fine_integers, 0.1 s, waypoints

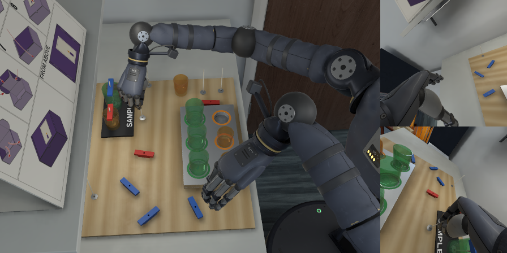R 537 -559 92, 1 -1 -100, 71 70 0, 0, tips 15 38 124, 16 53 126, 6 44 73, -10 40 65, -21 39 58. L 505 -84 344, 0 0 -100, -100 0 0, 96, tips 15 12 123, 21 -106 124, 4 -106 125, -13 -107 122, -28 -104 102. Camera 771 259 1140, -26 -52 -81, -89 45 0
53704,-55912,9227,12048,28933,-49,0,1500,3826,12438,1633,5343,12558,647,4393,7330,-970,4027,6471,-2125,3902,5839,50467,-8351,34416,-22221,22207,14,9600,1501,1197,12309,2112,-10566,12424,395,-10619,12530,-1257,-10691,12154,-2817,-10437,10222

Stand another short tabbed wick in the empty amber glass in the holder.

53482,-55640,12056,12052,29028,1,0,1508,4009,12386,1680,5078,12546,642,4378,7344,-968,4047,6556,-2153,3903,5949,50446,-8324,34440,-22227,22201,5,9600,1501,1197,12309,2112,-10566,12424,395,-10619,12530,-1257,-10691,12154,-2817,-10437,10222
